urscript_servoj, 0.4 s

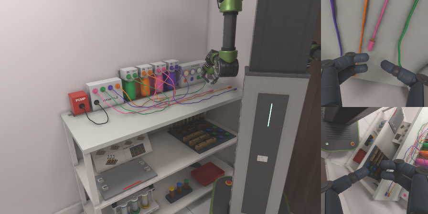R joints -19 -43 140 0 -99 -81, 168 -97 150, -13 63 -77, -11 76 64, 22, tips 0 -20 129, 12 19 131, -12 19 130. L joints 16 -13 109 -20 -59 -125, 448 329 64, 22 -16 -96, 48 87 -3, 22, tips 0 20 130, 12 -18 131, -12 -19 130. Torso joints 758. Base. Camera -1202 175 591, 87 29 -40, 30 -95 -4
servoj([-0.3344, -0.7507, 2.4499, 0.0006, -1.7286, -1.4078]) # right
rq_move(211) # right
set_thumb([0.000, -0.020, 0.129]) # right
set_index([0.012, 0.019, 0.131]) # right
set_middle([-0.012, 0.019, 0.130]) # right
servoj([0.2801, -0.2287, 1.8940, -0.3450, -1.0375, -2.1738]) # left
rq_move(211) # left
set_thumb([0.000, 0.020, 0.130]) # left
set_index([0.012, -0.018, 0.131]) # left
set_middle([-0.012, -0.019, 0.130]) # left
set_torso([0.758])
set_base([0.000, 0.000, 0.0000])

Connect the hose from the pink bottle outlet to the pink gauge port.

set_middle([-0.012, 0.019, 0.131]) # right
servoj([0.3271, -0.2622, 1.8717, -0.1625, -0.9144, -2.4573]) # left
set_thumb([0.000, 0.021, 0.130]) # left
set_base([0.000, 0.000, -0.0001])
